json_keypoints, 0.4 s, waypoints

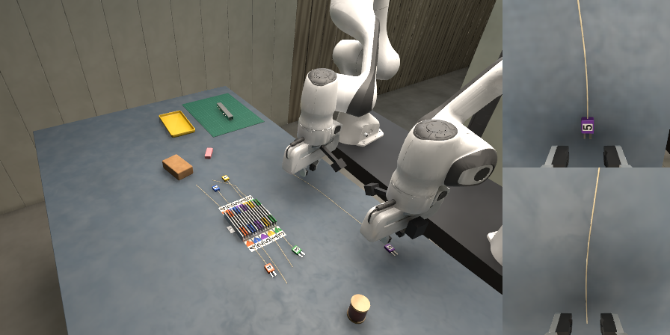R 495 -66 52, 1 0 -100, 97 25 1, 26. L 463 229 52, 1 0 -100, -100 1 -1, 32. Camera 997 544 642, -37 -71 -60, -89 46 0
{"right": {"points": [494.1, -65.2, 172.5, 472.6, -71.4, 52.3, 517.2, -60.0, 52.6]}, "left": {"points": [462.2, 229.4, 171.8, 437.2, 229.2, 51.6, 489.2, 228.7, 52.1]}}

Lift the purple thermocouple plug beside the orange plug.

{"right": {"points": [493.5, -64.6, 155.3, 471.6, -70.4, 35.2, 516.1, -59.0, 35.4]}, "left": {"points": [461.8, 229.5, 154.9, 436.1, 230.0, 34.9, 488.0, 229.5, 35.0]}}
